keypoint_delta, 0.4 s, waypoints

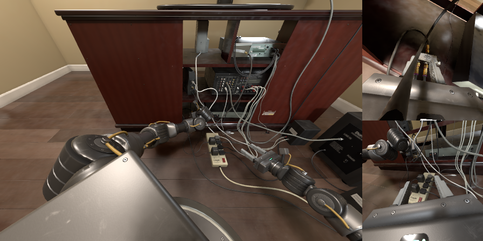R 344 519 368, -43 24 87, 90 0 44, 60. L 100 573 721, -21 61 76, 95 -5 30, 36. Head 45 41. Camera 616, 0 66 75, 100 0 0

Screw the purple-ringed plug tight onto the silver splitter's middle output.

R500500500 L495497501502501500502501501 E501500
